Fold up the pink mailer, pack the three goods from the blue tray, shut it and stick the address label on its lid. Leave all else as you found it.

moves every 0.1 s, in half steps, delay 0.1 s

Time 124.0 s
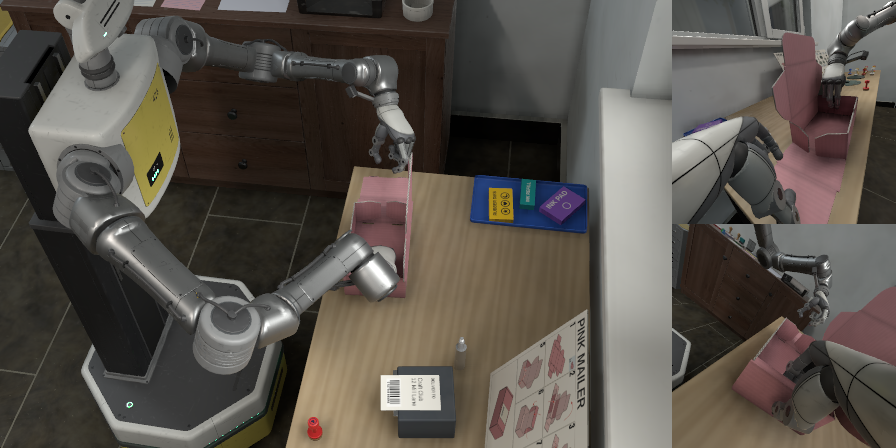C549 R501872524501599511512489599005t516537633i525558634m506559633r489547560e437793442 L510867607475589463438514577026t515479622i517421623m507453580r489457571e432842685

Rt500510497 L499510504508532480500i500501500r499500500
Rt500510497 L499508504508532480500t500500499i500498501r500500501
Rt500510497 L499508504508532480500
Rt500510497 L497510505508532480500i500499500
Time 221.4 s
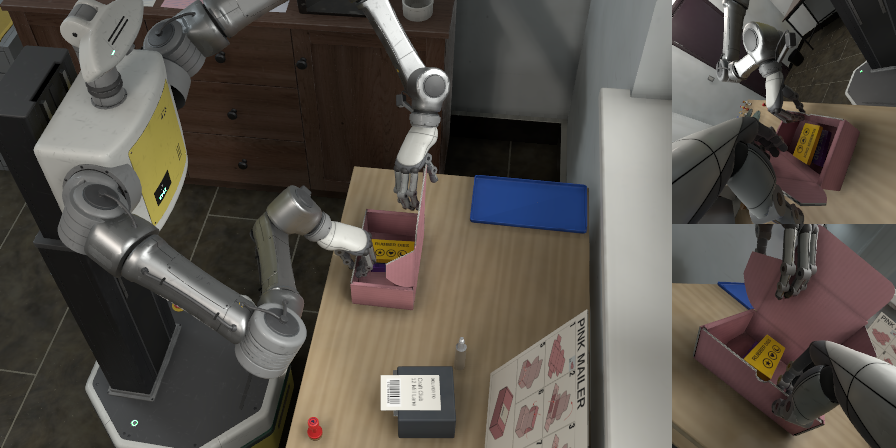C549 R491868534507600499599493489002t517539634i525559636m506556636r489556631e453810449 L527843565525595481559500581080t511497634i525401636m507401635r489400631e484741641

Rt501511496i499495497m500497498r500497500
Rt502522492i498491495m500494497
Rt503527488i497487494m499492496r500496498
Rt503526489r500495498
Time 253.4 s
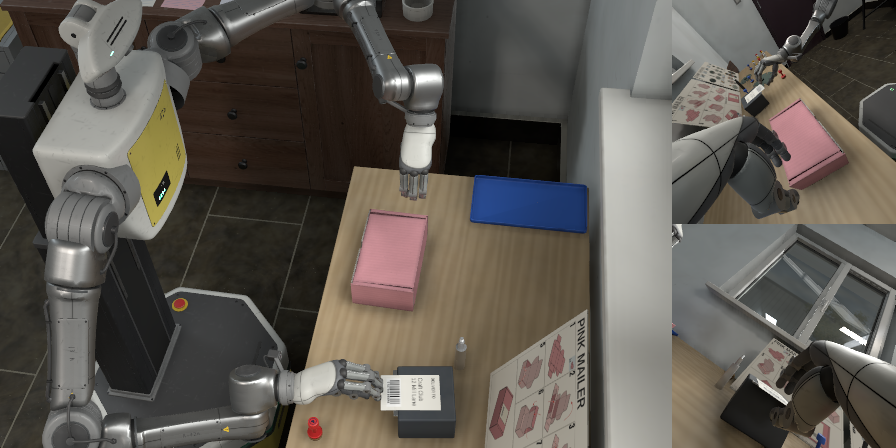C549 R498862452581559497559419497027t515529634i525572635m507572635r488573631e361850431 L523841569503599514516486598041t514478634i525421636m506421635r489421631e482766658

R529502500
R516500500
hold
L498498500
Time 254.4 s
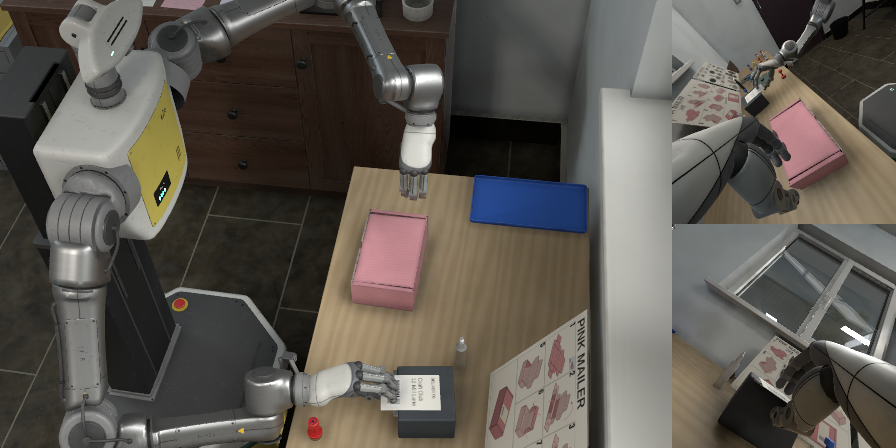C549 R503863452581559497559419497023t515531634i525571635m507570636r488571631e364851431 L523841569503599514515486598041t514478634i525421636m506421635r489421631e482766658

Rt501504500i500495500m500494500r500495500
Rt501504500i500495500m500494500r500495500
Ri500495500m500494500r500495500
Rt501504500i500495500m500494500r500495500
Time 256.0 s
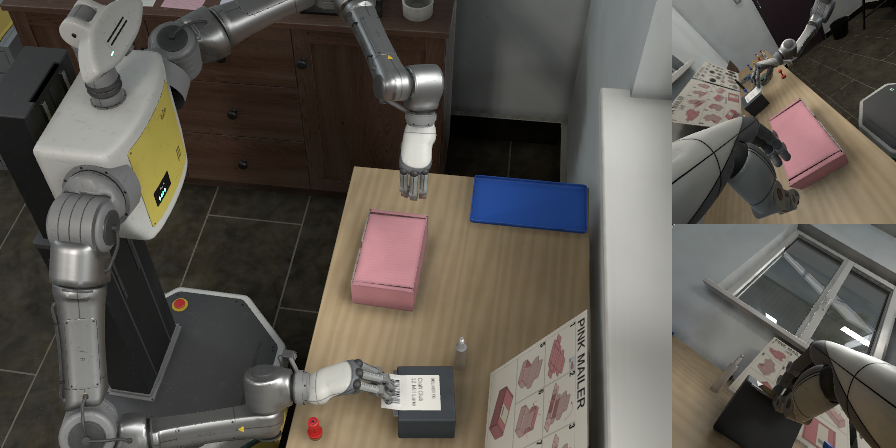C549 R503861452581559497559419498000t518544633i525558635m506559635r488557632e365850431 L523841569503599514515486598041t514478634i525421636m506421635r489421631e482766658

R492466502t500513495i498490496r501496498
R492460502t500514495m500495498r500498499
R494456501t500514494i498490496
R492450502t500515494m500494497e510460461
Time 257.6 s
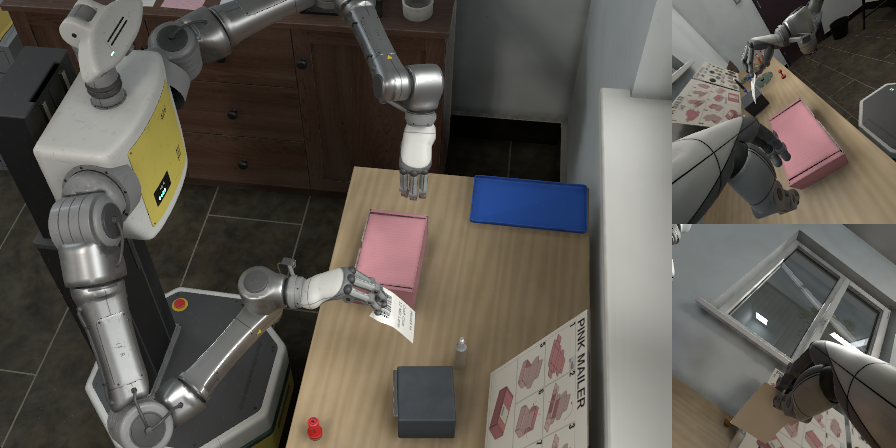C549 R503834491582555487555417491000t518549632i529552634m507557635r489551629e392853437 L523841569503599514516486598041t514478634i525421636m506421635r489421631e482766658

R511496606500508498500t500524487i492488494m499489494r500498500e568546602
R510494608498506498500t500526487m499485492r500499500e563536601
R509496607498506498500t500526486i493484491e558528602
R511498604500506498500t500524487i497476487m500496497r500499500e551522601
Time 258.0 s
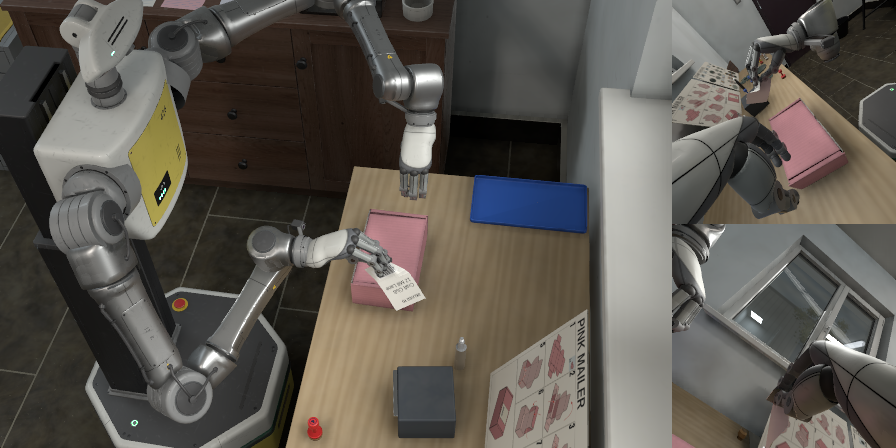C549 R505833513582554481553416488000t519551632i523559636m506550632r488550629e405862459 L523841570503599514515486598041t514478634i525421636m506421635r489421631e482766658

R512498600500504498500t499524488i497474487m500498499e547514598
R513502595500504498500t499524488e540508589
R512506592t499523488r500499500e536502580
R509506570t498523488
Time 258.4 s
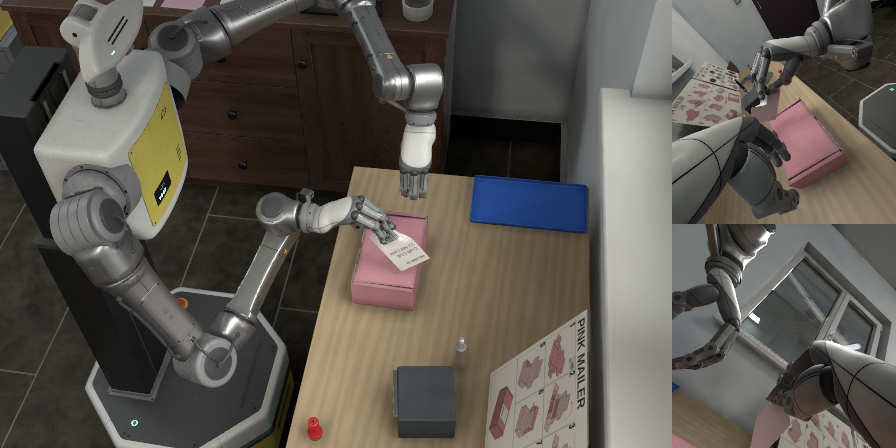C549 R508834534582553478551415487000t519551632i525559636m506550632r488549629e413864479 L523841570503599513516486598041t514478634i525421636m506421635r489421631e482766658

R503502532t498523488
Rt498523488r500499500
Rt498523488i495474487m500499500
Rt497523488
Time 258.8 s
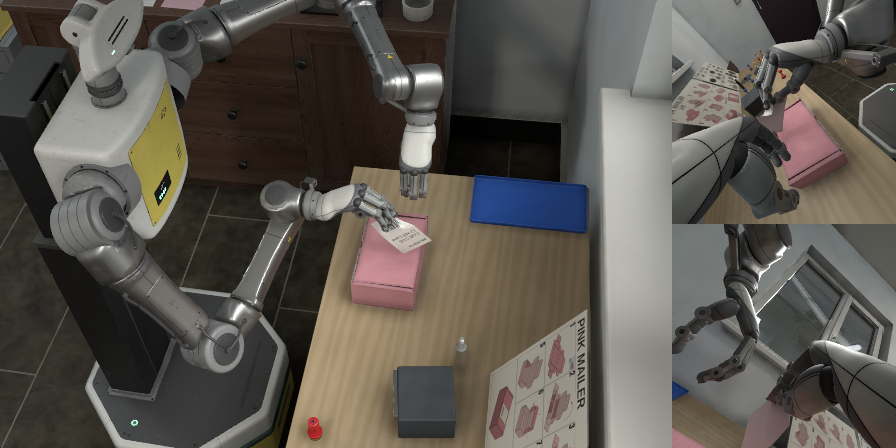C549 R509835538582553478551415487000t519551632i525558636m506550632r488548629e415864482 L523841570503599513516486598041t514478634i525421636m506421635r489421631e482766658

Rt497523488r500499500
R498500498498498500500t497523488
R496502499488488501500t497523488i494474486
R495504497477480499500t496523488
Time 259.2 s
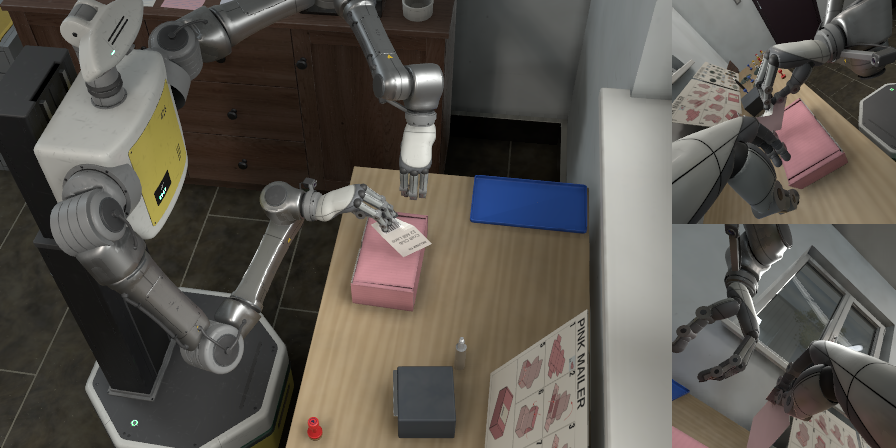C549 R509835538582553479552415491000t519551632i525558636m506550632r488547629e415864480 L523841570503599513515486598041t514478634i525421636m506421635r489421631e482766658

R493504497473474500500t496523488
R493504497471472500500t496523488
R493504497471472500500t496522488i493475487
R493504497471472500500t496522488m500499500e514464425
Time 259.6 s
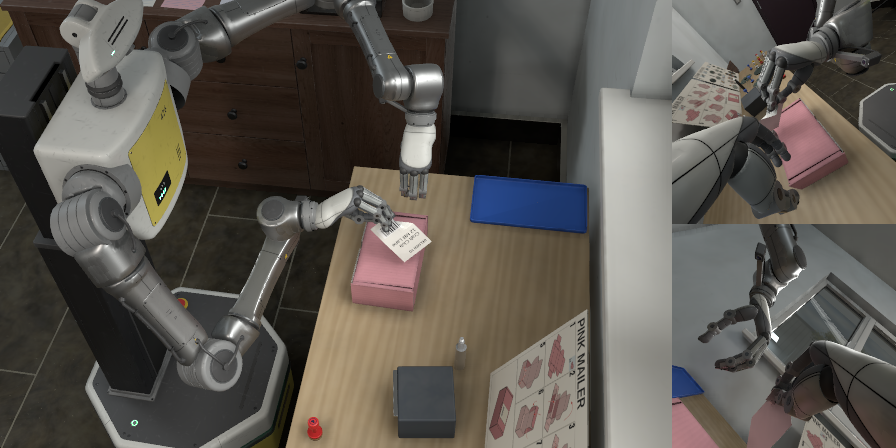C549 R508836538586549484551416519000t519551632i526557636m506551632r488547629e415860466 L523841570503599513516486598041t514478634i525421636m506421635r489421631e482766658

R493504497471472500500t495522488
R493504497471472500500t495522488i494474486
R493506497471472500500t495522488
R495504497471472500500t495522488
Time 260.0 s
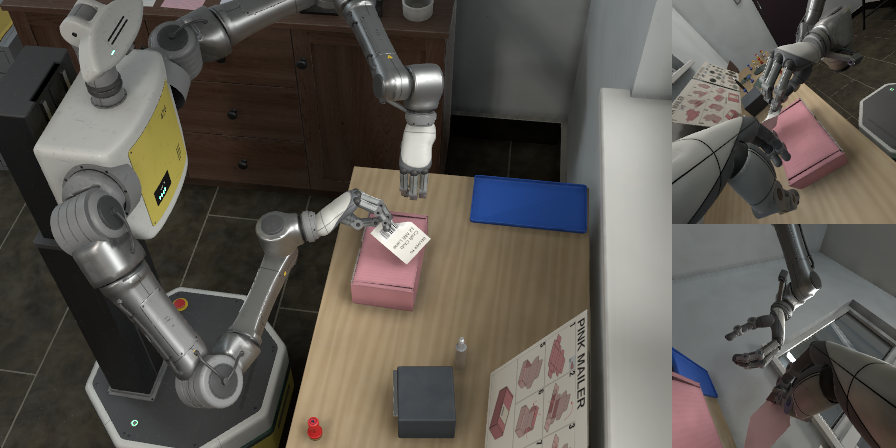C549 R507837538588546492545423545000t519551632i525558636m506550632r488547629e418852452 L523841570503599513515486598041t514478634i525421636m506421635r489421631e482766658

R495504497471472500500t495522488i494473486m500501500e523446438
R495504497471472500500t494522488
R493504497471474500500t494522489
R495502497471474500500t494522489
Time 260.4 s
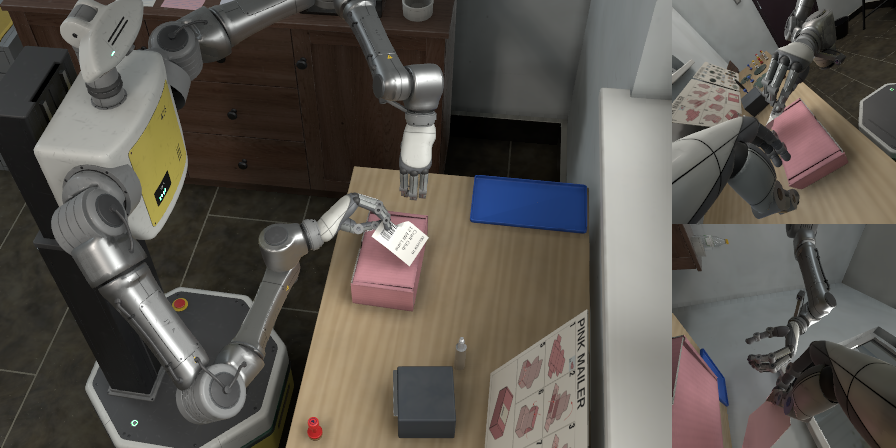C549 R507839538589545499534435568000t519550632i526557636m506551632r488547629e422841440 L523841570503599513516486598041t514478634i525421636m506421635r489421631e482766658

R493504497469472501500t494522489
R495504497469472501500t494523489e529424455
R495504497471472500500t493523489
R496502499472472502500t493523488m501501501
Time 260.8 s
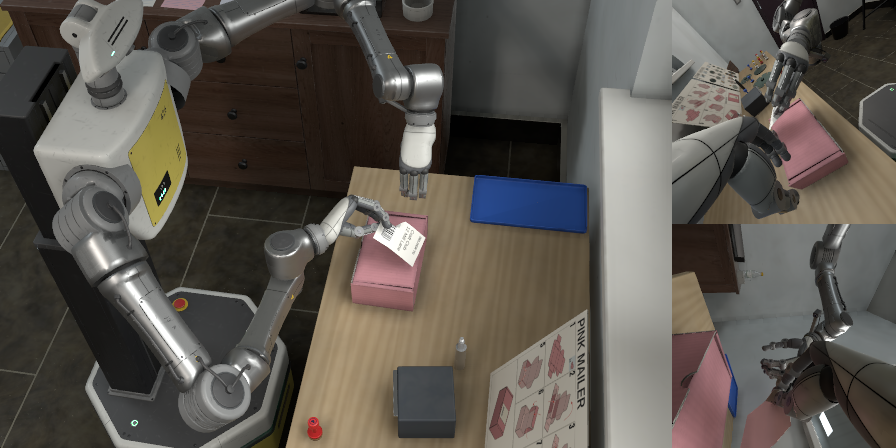C549 R506840538589545506520450584000t519550632i526557636m506551632r488547629e426830433 L523841570503599513515486598041t514478634i525421636m506421635r489421631e482766658

R496502499472472502500t493522488i493474485
R496502499469472501500t493522488i493473485
R495504497469474501500t492522488m500501501
R496502499474476502500t492522488m500502501
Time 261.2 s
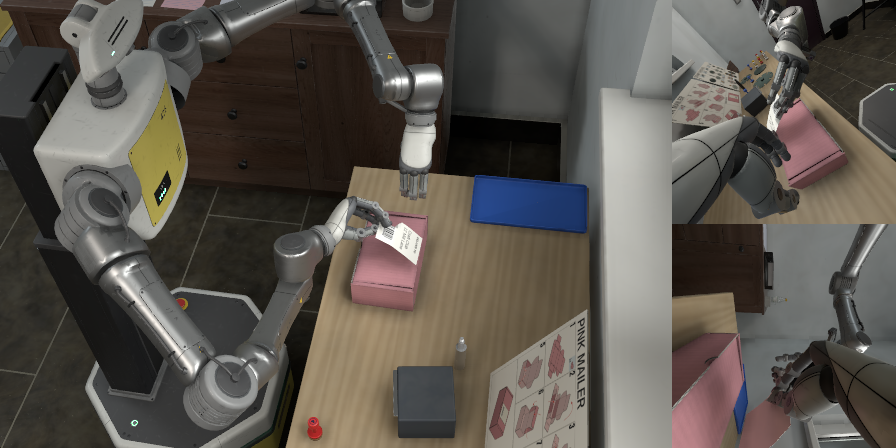C549 R505841538587548514501472596000t519550632i526556636m506551632r488547629e434810426 L523841570503599513516486598041t514478634i525421636m506421635r489421631e482766658

R496500499484484502500t492522489
Rt492522488
Rt492522489
Rt492522489
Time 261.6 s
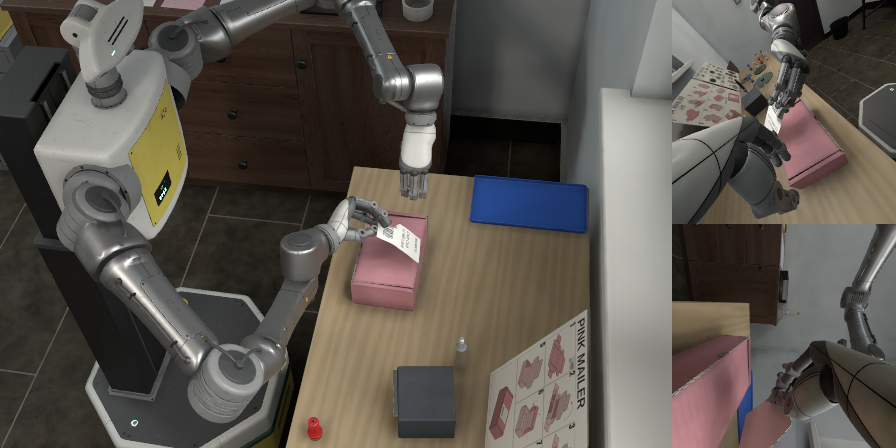C549 R505841538585549516494479597000t519550631i526556636m506551632r488547629e436804425 L523841570503599513516486598041t514478634i525421636m506421635r489421631e482766658

R498502500t492522489m500502502
R495512503506504499500t492522489
R493522506510508498500t492522489
R493526504512508497500t492522489
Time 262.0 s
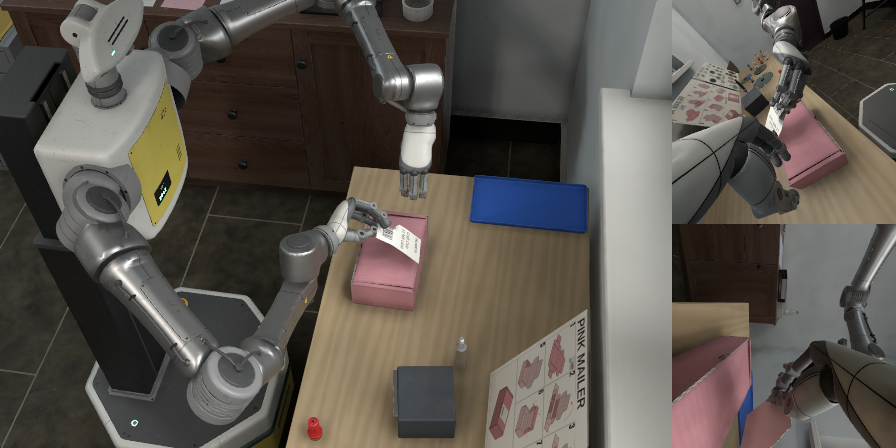C549 R504844539586549516496475597000t519550632i526556635m506551633r488547629e434810426 L523841570503599513516486598041t514478634i525421636m506421635r489421631e482766658

R495524503510506498500t492522489e477554509
R496520501t492522489i493473485e485536507
R496518501t492522489e489526507
R492518502499500496500t492522489e485528507
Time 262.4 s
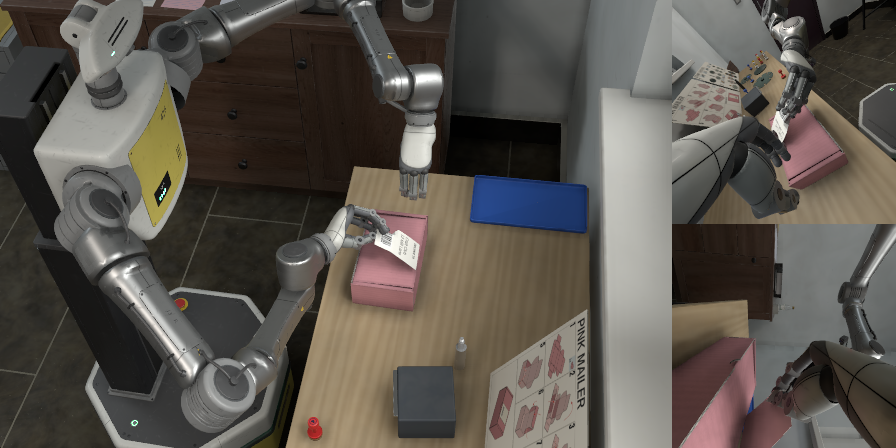C549 R504849539587547515499471596000t519550632i525556636m506551633r488547629e430818428 L523841570503599513516486598041t514478634i525421636m506421635r489421631e482766658

R488520503498500492500t492522489e481534508 L497498495
R484520503498500490500t492522489i493473484e479536507 L492502471500502500500
R484520503498500490500t492522489 L485506444500504500500
R486520501498500490500t492522489 L484508428e529504444
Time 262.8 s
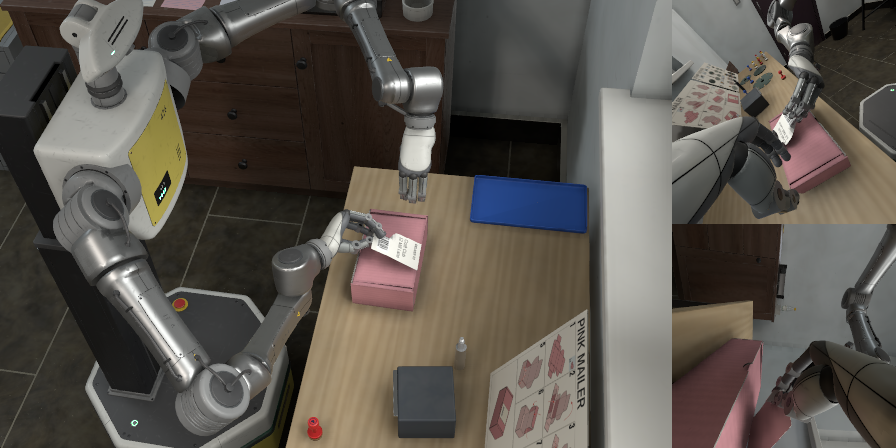C549 R501853540589542515497473596000t519550632i526556635m506551633r488547629e426825429 L522842564503599513517486598040t514478634i525421636m506421635r489421631e484767654

R486520501498500490500t492522489 L484508430500502500500
R486520503498500490500t492522489 L488504456500502500500
R488518503498500490500t492522489
R493512504t492522489
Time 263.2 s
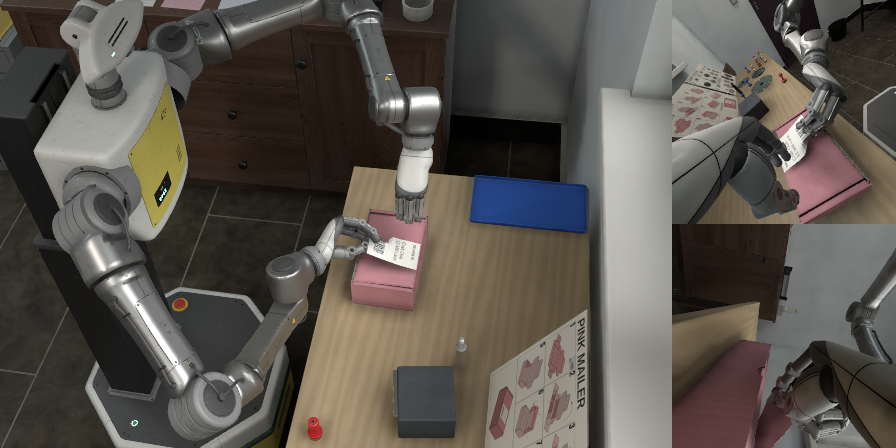C549 R499857540592536514495474597000t519550632i526556635m506551633r488547629e421833431 L520843554502599514518486597041t514478634i525421636m506421635r489421631e487767647

Rt492522489i493473484
Rt492522489 L498498500
Rt492522489
Rt492522489i493472484
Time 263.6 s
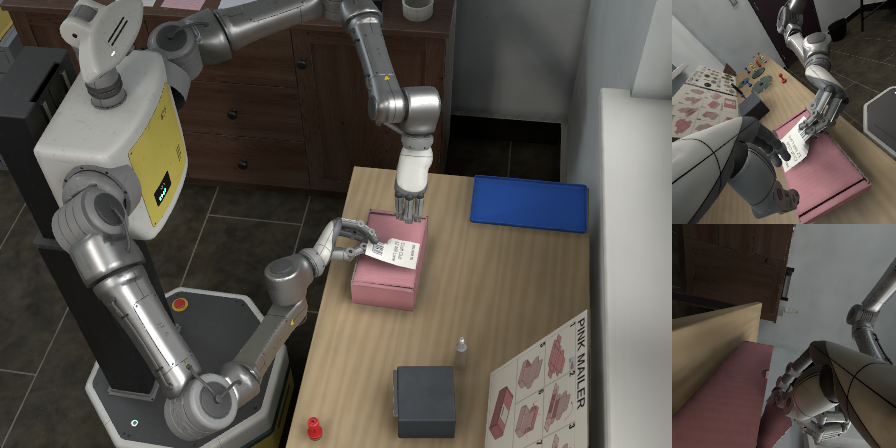C549 R499858540592536514495475597000t519550632i525556635m506551633r488547629e420834431 L520843554503599514518486597041t514478634i525421636m506421635r489421631e487767647

Rt492522489
Rt492522489 L494506483
Rt492522489 L487520452
Rt492522489 L484536436
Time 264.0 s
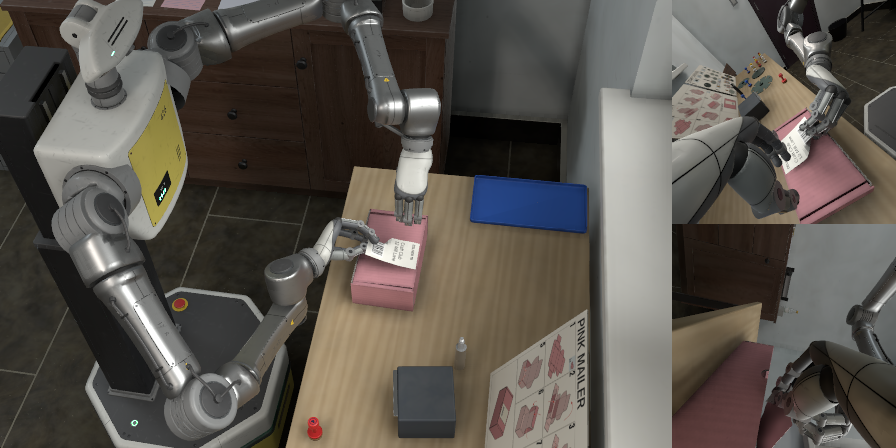C549 R499858540592536514495475597000t519550632i525556635m506551633r488547629e420834431 L519845550502599514518486597041t514478634i525421636m506421635r489421631e489768644

Rt492522489 L485546444
Rt492522489 L491550467
Rt492522489 L493548487e506526480
Rt492522489 L496540499
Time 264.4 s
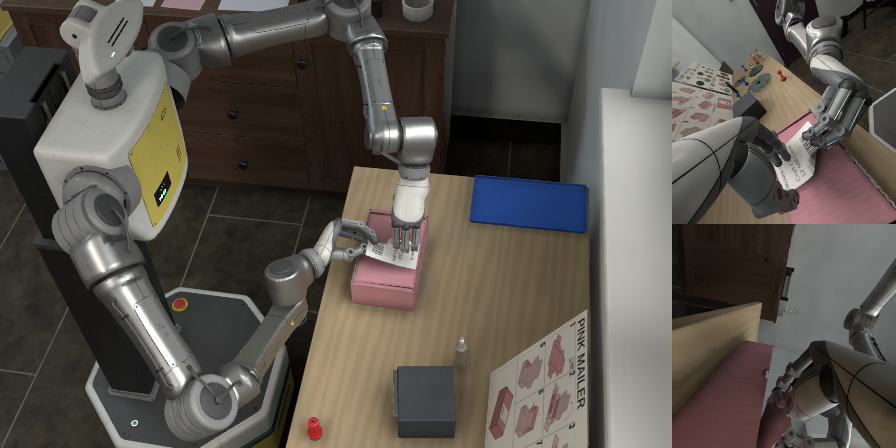C549 R499858540592536514495475597000t519550632i525556635m506551633r488547629e420834431 L517855542502599514518486597041t514478634i525421636m506421635r489421631e491774636

Rt492522489 L498532502
Rt492522489m500501500 L498526502
Rt492522489 L498524502
Rt492522489 L497526503i501497500
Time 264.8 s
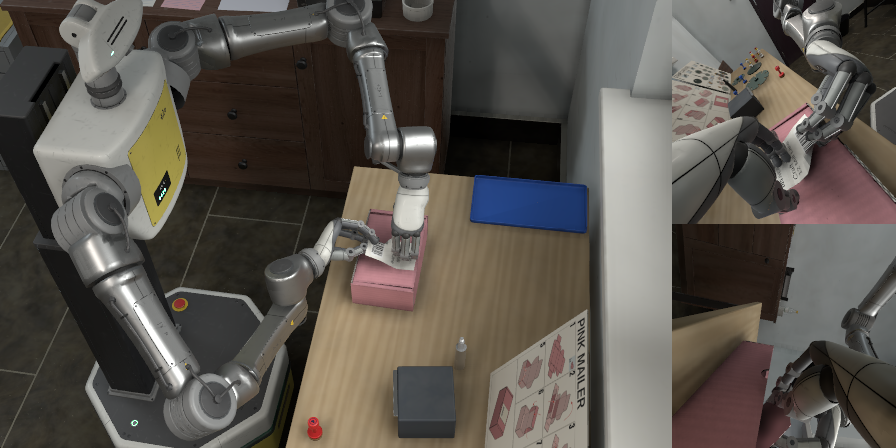C549 R499858540592536514495475597000t519550632i525556635m506551633r488547629e419834431 L517860542503599513518487598039t514478634i524425634m506421635r489421631e492777636

Rt492522489 Li501495501
Rt492522489 Li502493502m500499501
Rt492522489 Li502491502
Rt492522489 Li502490503m500498502
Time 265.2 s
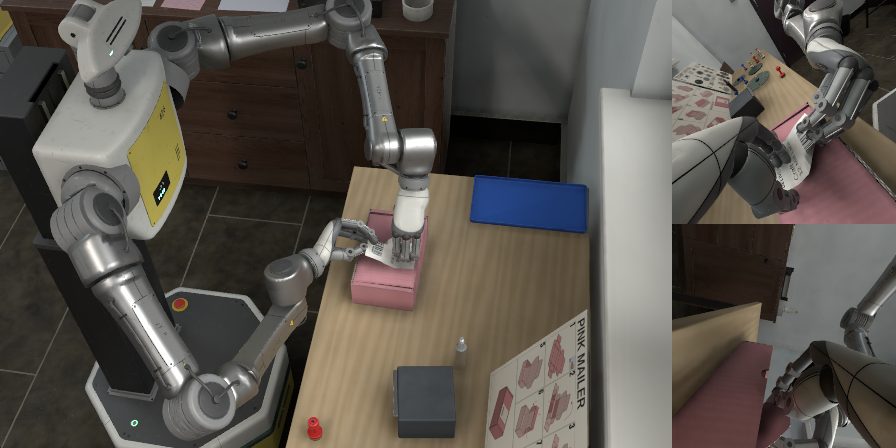C549 R499858540592535514495474597000t519550632i525556635m506551633r488547629e419834431 L517860541503599512518488598037t514478634i524426634m507422634r489421631e492778636

Rt492522489 Li503489503m500497502
Rt492522489 Li503488503
Rt492522489 Li503487503
Rt492522489 Li503486503m500497502
Rt492522489 Li503485503
Rt492522489 Li503484502m499496501
Rt495512495i496485493 Li503483502
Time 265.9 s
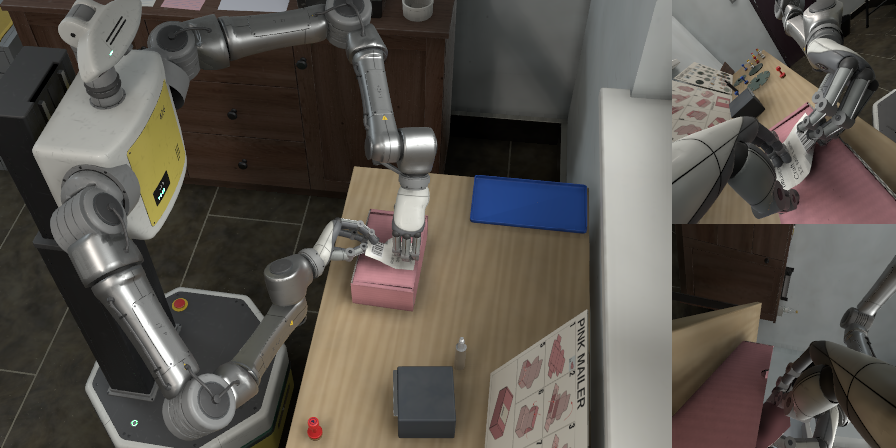C549 R499858540592535514495474597000t519550632i525556635m506551633r488547629e419834431 L518860542503599511518488598038t514478634i524425635m507421635r489421631e491778636

Rt500501500i500499500m500501500 Li503482502
Rt500499500i501500500r500501500
Ri501500500 Li503481502
Rt500499499i500500499m500502500r500502500 Li503480502
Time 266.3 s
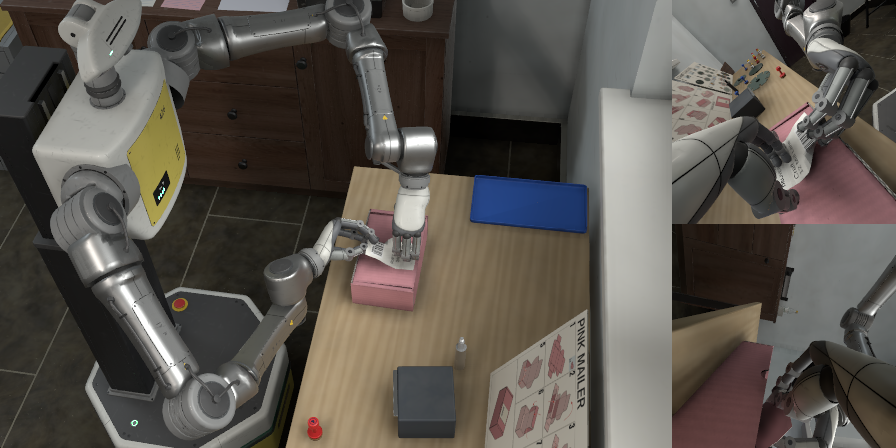C549 R499858540592535514495475597000t518549632i526558636m506551632r488548629e419834431 L518860542503599511518488598039t514478634i525425635m506420635r489421631e491778636

Rt500498500i499501499m500503500r500502500
Rt499494500i500505499m500508501r500506500 Li504479501m500498501
Rt497486502i500510499m500516502r500512501 Li504478501
Rt496479503i499511500m501518503r500516502
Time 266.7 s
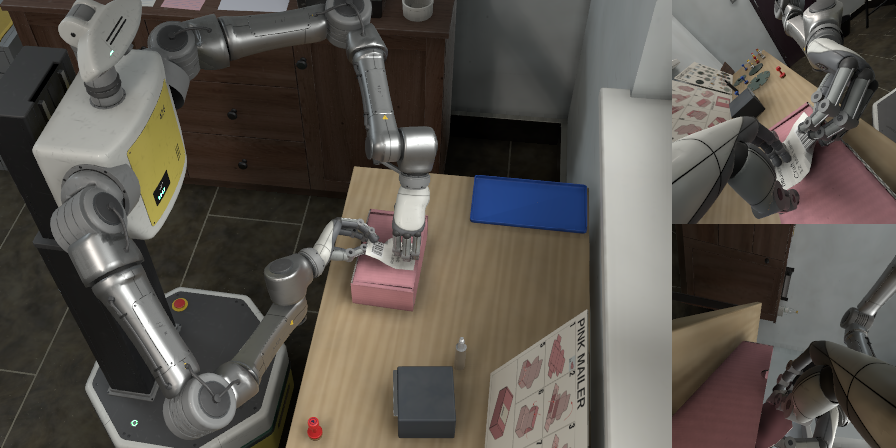C549 R499858541592535514495475597000t518545631i526563635m506559633r488554629e420834431 L518860542503599511518488598040t514478634i525423635m506420635r489421631e491778636

Rt496478503i499507501m501517502r500511501 Li504478501m500499501
Rt496479503m500505502r500510501
Rt497482502m500499500
Rt498489501m500496500 Li503484501
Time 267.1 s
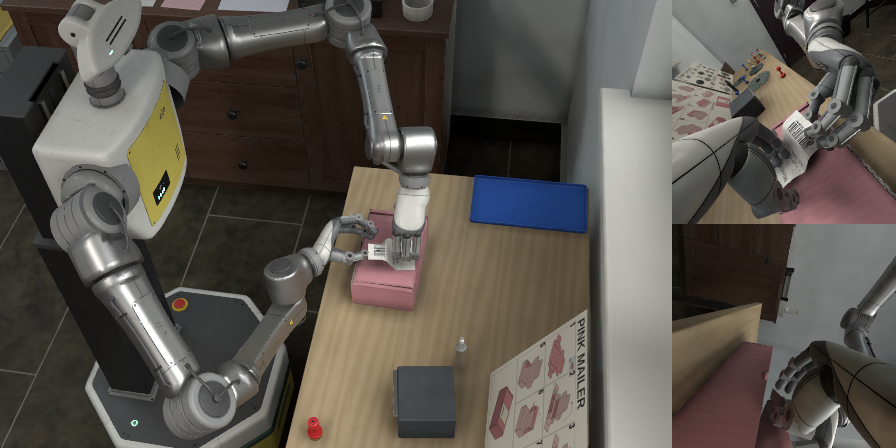C549 R499858541592536514495475597029t514526634i525570636m506572636r488569631e420834431 L518860542503599511518489598043t514478634i525417635m506421635r489421631e491778636

Li503486501
Rt501504500i500499500m500501500 Li502491501
Rt502514498i499495498m500499499 Li502492501
R496498499t503525494i499489496m500495498 Li502494501
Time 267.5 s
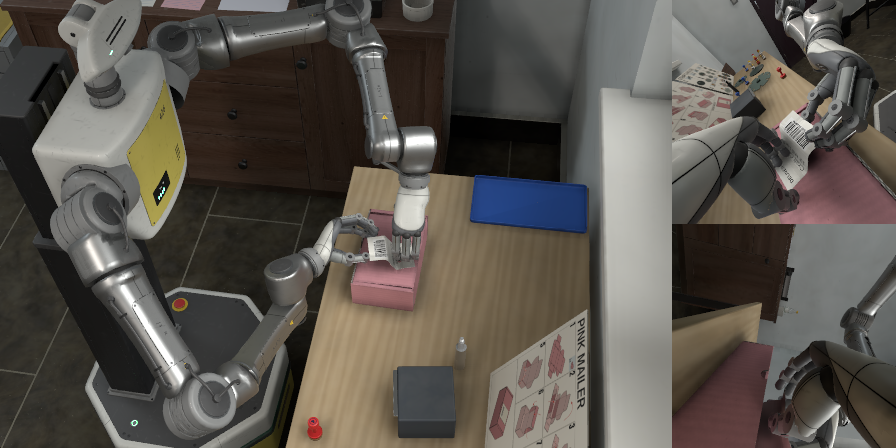C549 R499858540592536514495475597030t514524634i525568635m507571635r488570631e420834431 L518860541503599510518489598045t514478634i526414636m506420636r489421631e491778636

R488498503t504533489i498485494m500492497 Li502495501m501499500
R483498506t503531490i498486495 Li502496501
R481498508t502527491i498484495 Li502496501
R481496506t499507498i500496499m500498500 Li501497501
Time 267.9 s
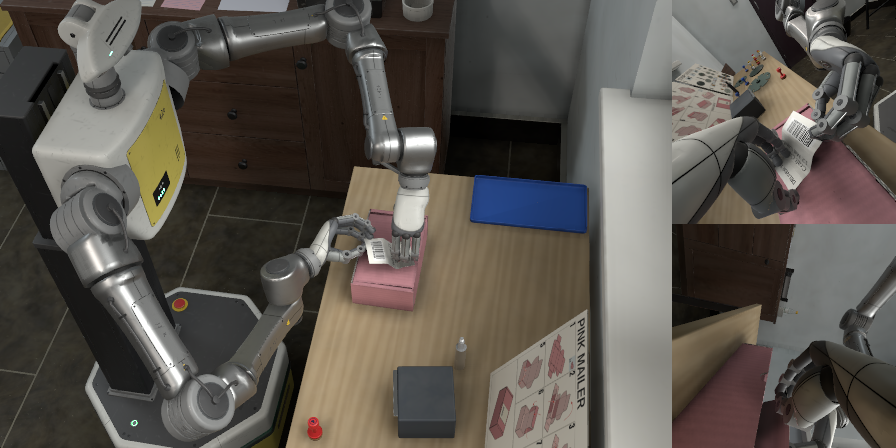C549 R496857541592535514495475597000t519549628i523559632m507563632r488570631e419834431 L517860541503599510518489598044t514478634i526416636m507420636r489421631e491778636

R481496506t498500501i500499500m500501501 L495522507i501498501m499500500
R480498504t497493503i500504501m500504502 Li500498501m499501500
R480496504t497484506i501510503m500507503 Li500498501
R482496504t497485505 Li500499501
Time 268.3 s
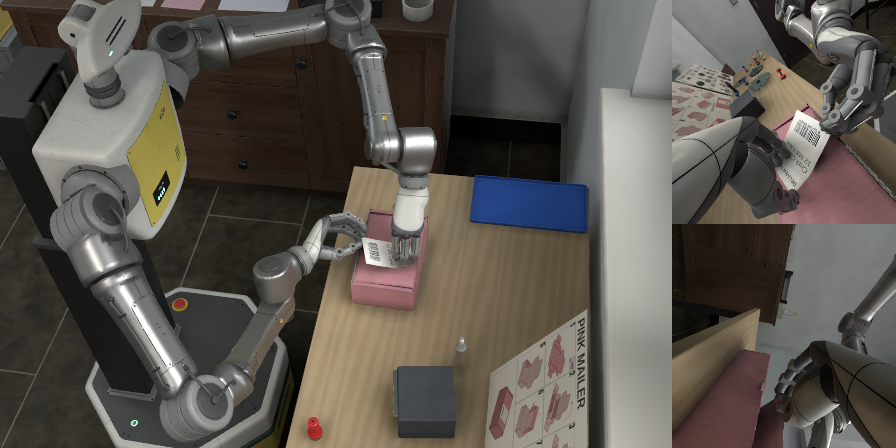C549 R492857541592536514495475597007t517542631i524564634m507566634r488570631e418834430 L517860541503599510518489598043t514478634i526418636m506421636r489421631e491778636

R483498506
R478492495e491494488 Li500500501
R471480470e478478468
R468468448500500502500t500499500e470458447 L498516509i500501500
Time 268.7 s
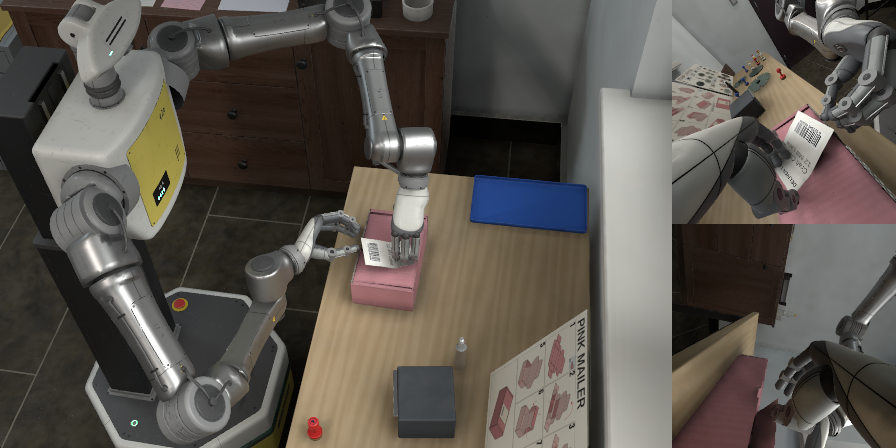C549 R487855539592536514495475597021t516532634i525569635m507569635r488570631e416832427 L517860541502599510518490598042t514478634i525418636m506421636r489421631e491778636

R472460437499498506500 L498506509
R480452431496496511500 L498494509i500502500
R487446425495494515500 L497482507i500503500
R491444422494494518500 L497478505i500503499
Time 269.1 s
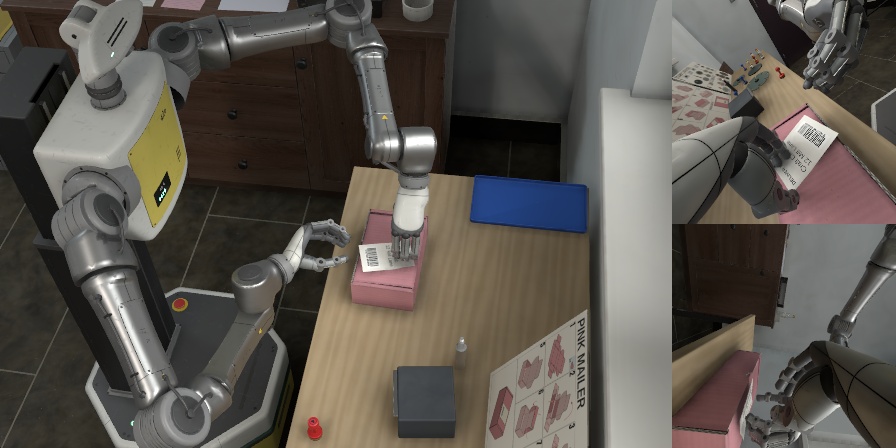C549 R483846525589543516494476597021t515532634i525569635m507569635r488570631e410815413 L517858542502599513518487598042t514478634i525419636m506421636r489421631e491777637

R490444420494494520500
R490456439497496515500
R495476470500498508500
hold
